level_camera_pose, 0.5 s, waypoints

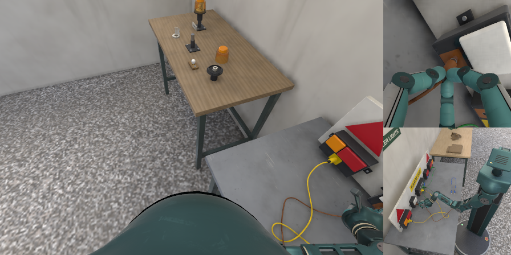R 611 637 104, 84 45 31, 51 -45 -73, 5, tips 0 -11 153, 7 4 151, -11 6 153. Base. Camera 700, 0 81 58, 100 0 0
R653659276584545531551455427005t500500500i500500500m500500500 B500500500

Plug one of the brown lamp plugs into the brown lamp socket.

R657659278584544531551454427000t500505498m506497497
